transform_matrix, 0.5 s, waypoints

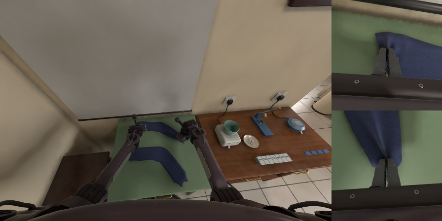R 524 -104 796, 16 15 -98, 70 -72 1, 3. L 620 198 798, 66 12 -74, 18 -98 0, 3. Base. Head 0 50. Camera 129 0 1562, 65 0 -76, 0 -100 0
right matrix: 0.700 0.696 0.161 0.524 0.681 -0.718 0.145 -0.104 0.217 0.008 -0.976 0.796; gripper: 0.003
left matrix: 0.728 0.179 0.662 0.620 0.134 -0.984 0.118 0.198 0.672 0.002 -0.740 0.798; gripper: 0.003
base: 0.000 0.000 0.000
head: 0.002 0.869

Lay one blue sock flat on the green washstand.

right matrix: 0.721 0.675 0.155 0.503 0.660 -0.738 0.141 -0.100 0.210 0.001 -0.978 0.858; gripper: 0.000
left matrix: 0.740 0.146 0.656 0.594 0.110 -0.989 0.096 0.182 0.663 0.001 -0.749 0.854; gripper: 0.001
